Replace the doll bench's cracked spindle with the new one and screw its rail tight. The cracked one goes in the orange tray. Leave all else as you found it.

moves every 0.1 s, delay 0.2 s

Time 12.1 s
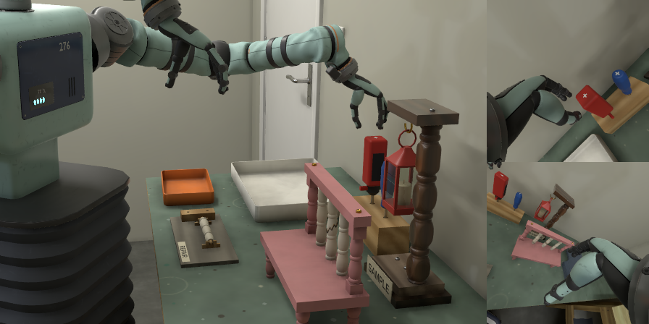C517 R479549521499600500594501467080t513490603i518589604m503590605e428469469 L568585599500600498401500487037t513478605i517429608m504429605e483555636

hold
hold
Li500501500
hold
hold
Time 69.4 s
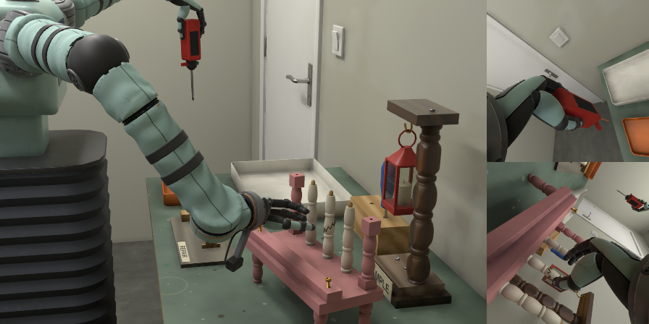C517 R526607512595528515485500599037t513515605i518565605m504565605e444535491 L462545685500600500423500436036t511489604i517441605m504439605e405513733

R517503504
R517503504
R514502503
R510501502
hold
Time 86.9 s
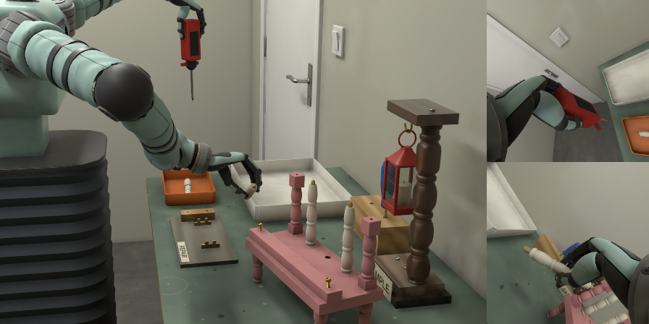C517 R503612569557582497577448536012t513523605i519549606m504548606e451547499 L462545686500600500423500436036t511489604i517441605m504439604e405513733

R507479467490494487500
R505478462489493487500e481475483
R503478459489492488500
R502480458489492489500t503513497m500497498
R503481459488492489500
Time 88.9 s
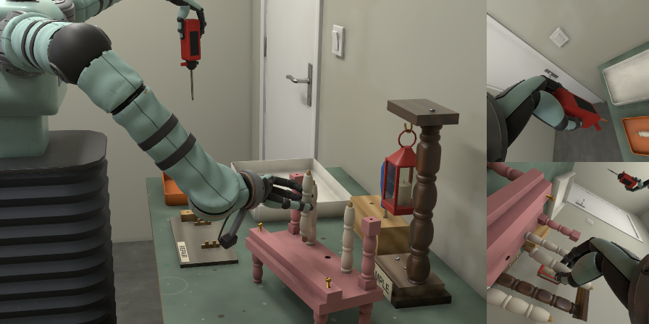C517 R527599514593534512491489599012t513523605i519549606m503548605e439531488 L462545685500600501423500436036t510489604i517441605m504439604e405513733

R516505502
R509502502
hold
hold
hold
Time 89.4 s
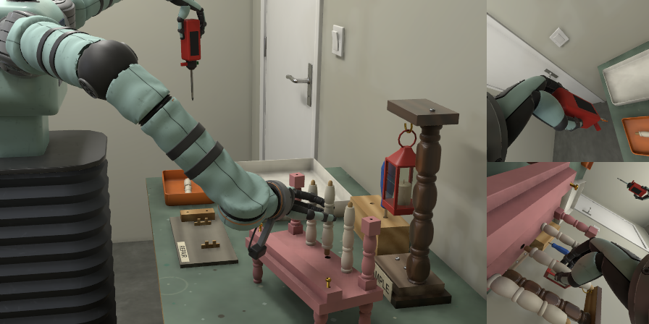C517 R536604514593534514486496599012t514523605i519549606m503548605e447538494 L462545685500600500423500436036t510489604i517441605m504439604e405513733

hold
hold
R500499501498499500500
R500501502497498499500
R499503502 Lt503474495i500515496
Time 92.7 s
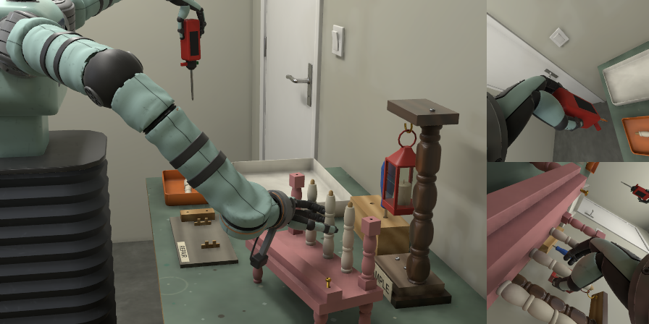C517 R536609515593534515485499599038t513514604i517565605m503564605e448541496 L462545685500600501423500436036t511489605i517441605m504439604e405513733

R458495517500500500500
R458499527
R460502533501500501500
R464502538e491494495 Le501501500
R468501542e496497498
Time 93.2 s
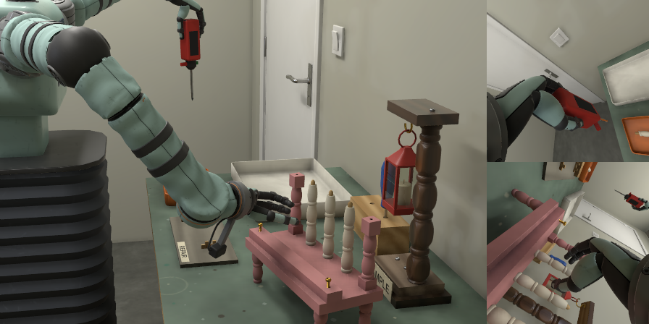C517 R517607521593534514486499599045t513510604i517568605m503568605e437532487 L462545685500600501423500436036t511489605i517441605m504439604e405513733

R472500545e500502501
R475500546e504505502
R474503545e508510504
R472508542
R471512538499499499500
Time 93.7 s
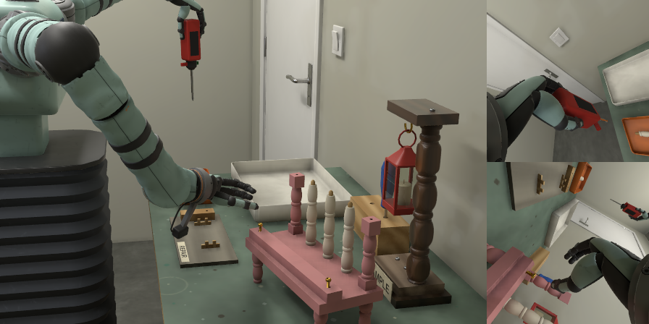C517 R501608543593535513486498599046t513510604i517569605m503568605e435531485 L462545685500600500423500436036t511489605i517441605m504439604e405513733

R473512534
R479510525
R486506517
R492503508500499500500
R497500502
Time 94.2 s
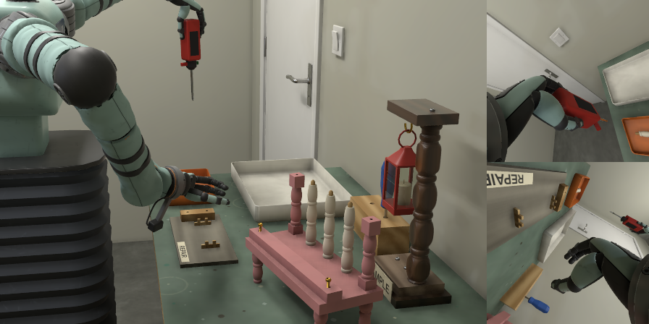C517 R487615562593534514486499599046t513510604i517569605m503568605e440541489 L462545685500600500423500436036t511489605i517441605m504439604e405513733

Lm501510497
hold
hold
hold
hold
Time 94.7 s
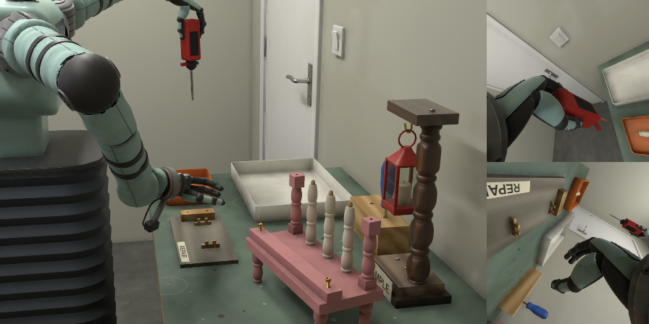C517 R485616565593534514485499599046t513510604i517569605m503568605e441542489 L462545685500600500423500436037t511489605i517441605m504439604e405513733

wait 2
B501498498
B503491491
B507480482
B510470472
B513461464
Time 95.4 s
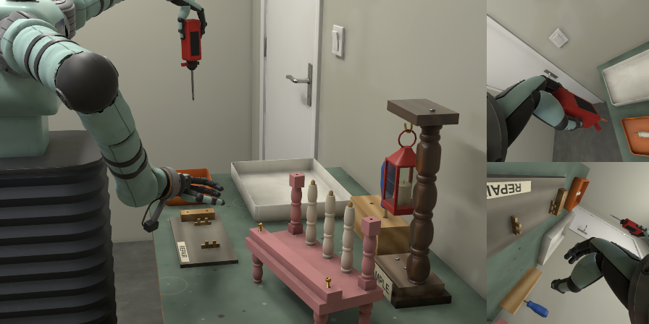C517 R485615563593534513486499599046t513510604i517569605m503568605e440542487 L463545684500600500422500437037t510489605i517441605m504439604e407513731

R502501493 B515453456
R500500496 B517446450
B518441446
B518438444
B518437442
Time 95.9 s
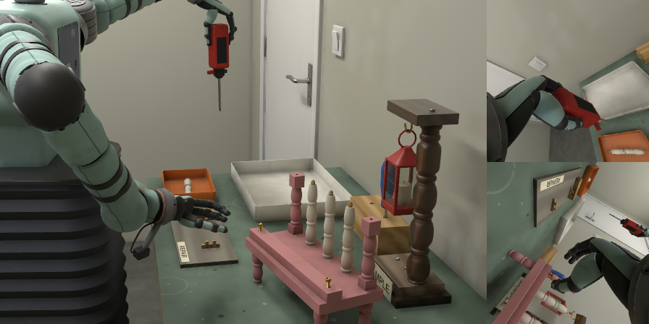C517 R489616525594535499501499600046t513510604i517569605m503568605e432542458 L485545648500600500414500449037t511489605i517441605m504439604e437513704

B519437442
B518440444
B517444449
B515450454
B513458461
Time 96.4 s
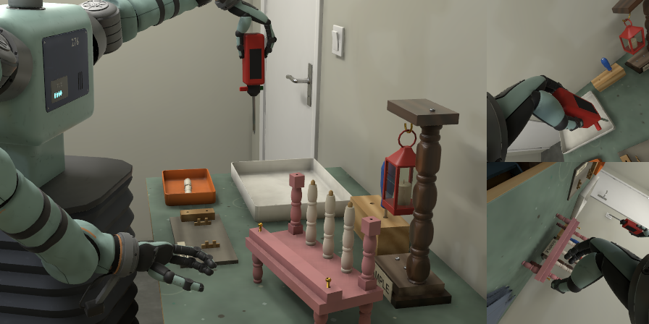C517 R482616470592535479522499597046t513510604i517569605m503568605e413542416 L505545591500600501405500469036t511489605i517441605m504439604e470513656

B511467469
B508476478
R500497505499500500500 B505486487
hold
hold
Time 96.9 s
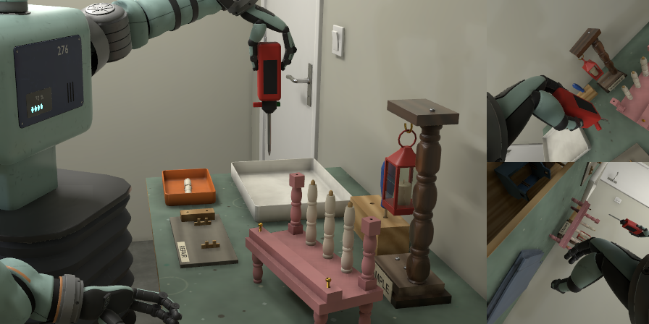C517 R472616436588535467536499593046t513510604i517569605m503568605e397542393 L512545552500600501402500482036t511489605i517441605m505439604e485513624

hold
hold
hold
hold
hold
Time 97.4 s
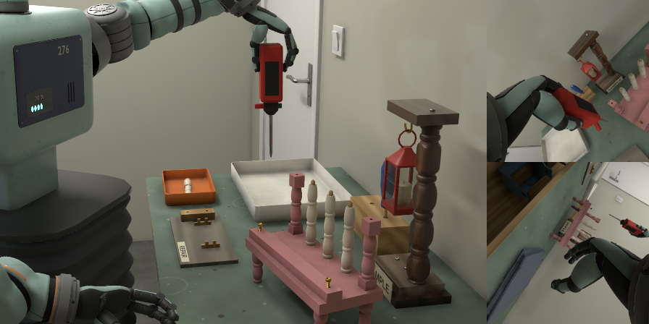C517 R472615436588534466536500593046t513510604i517569605m503568605e396542392 L512545552500600500401500483036t511489605i517441605m505439604e487513621

hold
hold
R505497510503502503500
R512496518506505506500
R518495525508507509500
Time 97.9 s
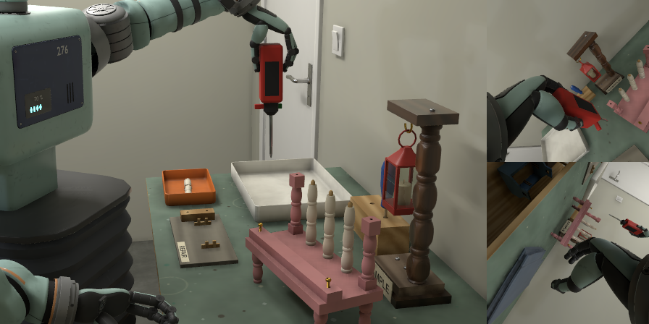C517 R472616435588534466536499593046t513510604i517569605m503568605e396542392 L512545551500600500401500483036t511489605i517441605m505439604e487513621

R520496530510508511500
R522495532512508511500e534505508
R522495532512509512500e539502511
R521495533511509512500e540502514
R521495533511509512500
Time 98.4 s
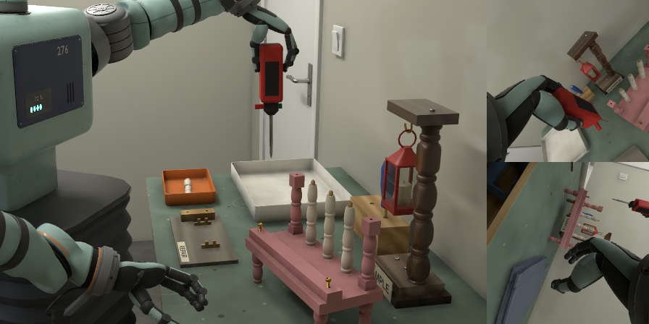C517 R482615448575554463549491587046t513510604i517569605m503568605e408545395 L512545551500600500401500483036t511489605i517441605m505439604e487513621

R522495531512509512500
R522495531512509512500
R522495531511509512500e536496522
R522495530511509512500e535493524
R522495531512509512500e531494524
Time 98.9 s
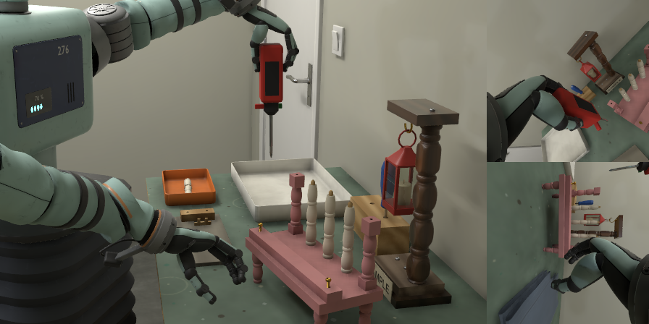C517 R494614466554577466565487575046t513510604i517569605m503568605e429547404 L512545551500600500401500483036t511489605i517441605m505439604e487513621

R522496531512508512500e529495525
R522495530511508511500e527496527
R521495530511509511500e525496528
R522495530512509512500e523496529 Lt504473494m499510497
R522496530512509512500e521496529
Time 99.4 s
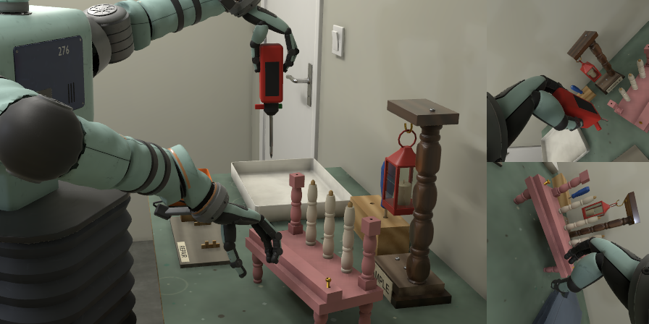C517 R506613484529593477579490560046t513510604i517569605m503568605e446544418 L512545551500600500401500483036t511489605i517441605m505439604e487513621

R521496528511508511500e518496528
R519496526510508509500e515498527
R514496520508506507500
R509497513506504505500
R503498506
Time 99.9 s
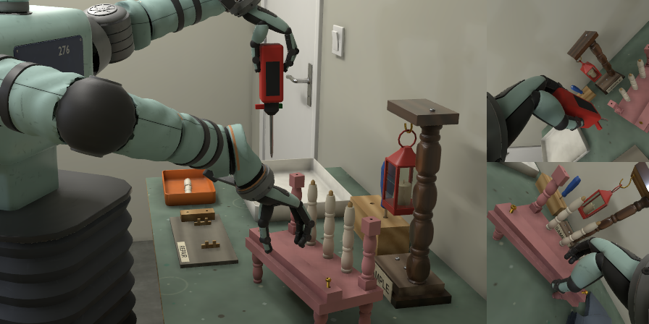C517 R517612501505600494590498544046t513510604i517569605m503568605e457541434 L512545552500600500401500483036t512489605i517441605m503439604e487513621

R500498501501501500500
Lt501473494
R498499499
hold
hold
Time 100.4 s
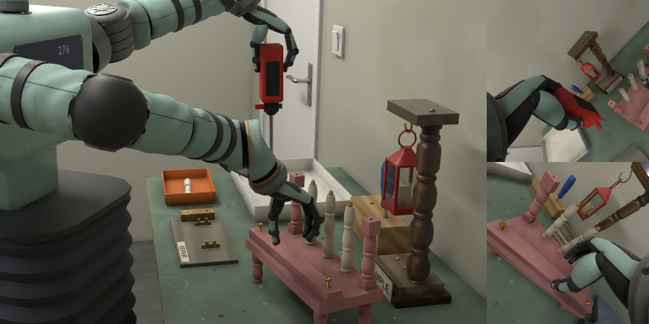C517 R520611505500600500591500540046t513510604i517569605m503568605e459542438 L512545551500600500401500483036t512489605i517441605m503439604e487513621

R498499499
R497499498
hold
hold
hold
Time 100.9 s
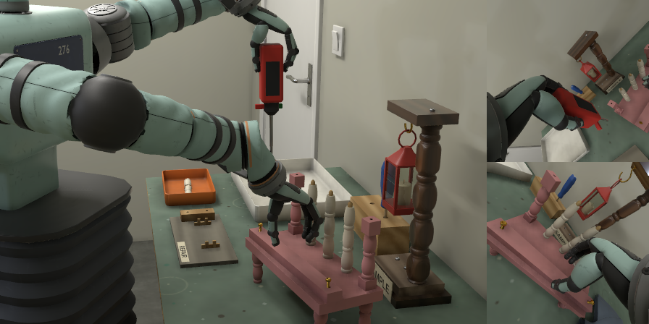C517 R520612505500600500591500541046t513510604i517569605m503568605e458542438 L512545552500600500401500483036t511489605i517441605m503439605e487513621

R499510502500498500500
R500520504500496500500
R500522503
R499518501 Lt500473494
R498510499
hold
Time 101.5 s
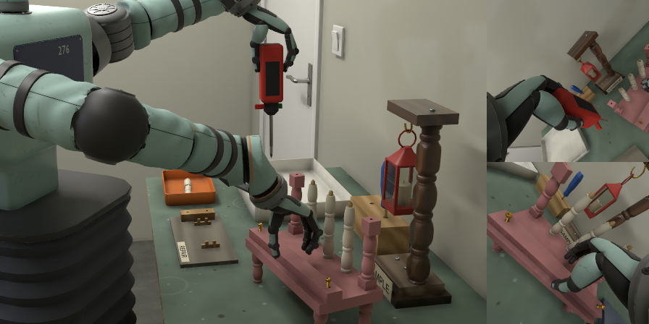C517 R520619506500600500590501544046t513510604i517569605m503568605e458547440 L512545552500600500401500483036t511489605i517441605m503439605e487513621

hold
Rt500504500i500497500m500497500
Rt500506500i500495500m500495500
Rm500495500
Rt500505500i500495500m500495500
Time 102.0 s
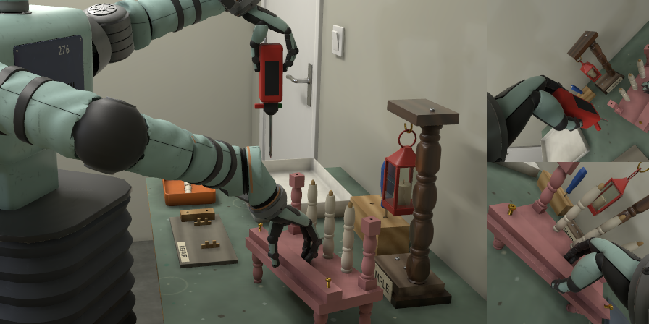C517 R520622506500600500590500544045t513510604i517568605m503568605e458549440 L512545551500600500401500483036t509489604i517441605m503439605e487513621

Rt500504500i500496500m500495500
Rt500504500i500496500m500495500
Rt500504500i500496500m500495500 Lt503473494
Rt500504500i500496500m500495500
Rt500504500i500496500m500494500
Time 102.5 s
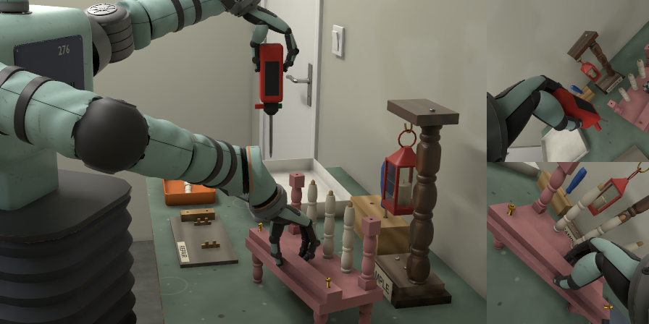C517 R520622506500600500590500544030t513518605i517561605m503560605e458549440 L512545552500600500401500483036t509489604i517441605m503439605e487513621

Rt500499500i500496501m500500499
Rt500502499i501500500m500498499
Rt501509498i500497499m500497498
Rt501516496i500494497m500494498
Rt501518495i499491497m501493498
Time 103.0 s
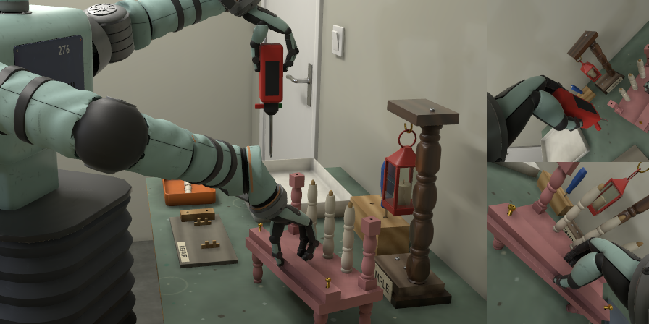C517 R520622506500600500590500544026t513518605i518557606m503557605e458549440 L512545552500600500401500483036t510489604i517441605m503439605e487513621

R498497500
R498489500t501516496
R499481499i500491498m500493498
R499480499
R498483500
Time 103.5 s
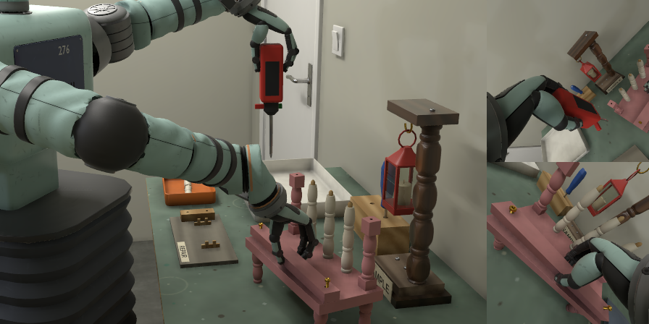C517 R520620506500600500590500544023t513521604i517557605m504557605e458548440 L512545551500600500401500483036t510489604i517441605m503439605e487513621

R498489500
hold
hold
R499498499
hold
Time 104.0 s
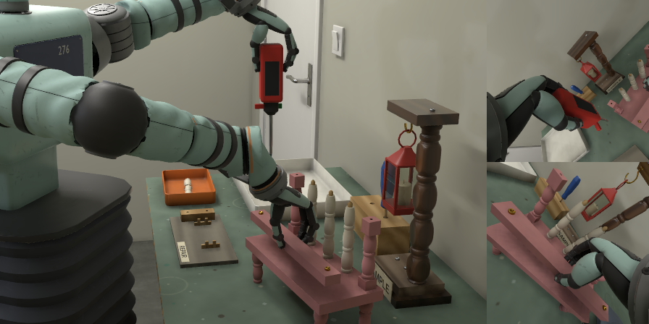C517 R520614506500600500590500544023t513521604i518557605m503557606e459544439 L512545552500600500401500483036t510489604i517441605m503439605e487513621

R498496499 L498495499
R497487498 L498483499
R498475496500499500500 L499470500
R500464497e500474495 L499459500
R503457499500499501500e502469500 L499454500500501500500e493477496
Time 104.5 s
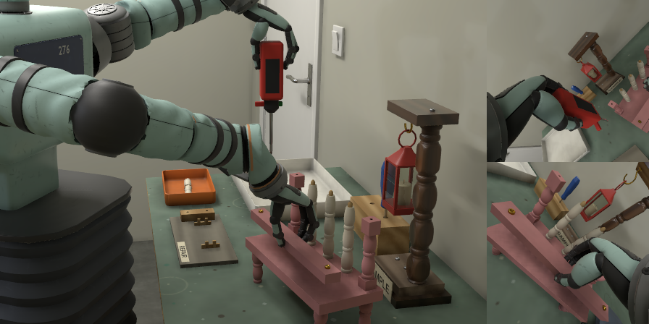C517 R520612506500600500590500544023t513521604i518557605m503557606e458543438 L512543552500600500401500483036t510489604i517441605m503439605e486512621

R508455502 L499462500e493480497
R514455505 L499473500e494484497
R521462510499500499500 L499485500t504473494
R526470514499500498500
R526485515499501498500
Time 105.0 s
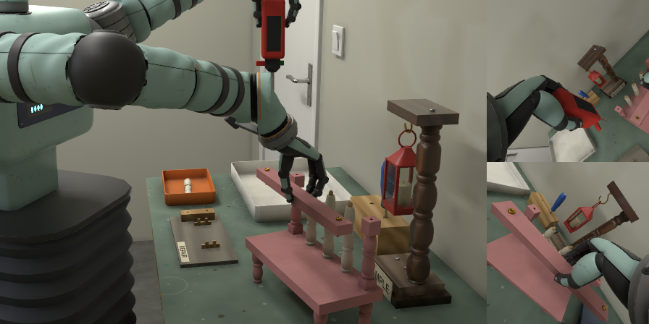C517 R524590506499600500589501545023t513521604i518557605m503557606e459528439 L513524552500600500401500484036t510489604i517441605m503439605e483501619

R523499514
R513509509
R504512503500500498500 L497497499
R500508499
hold
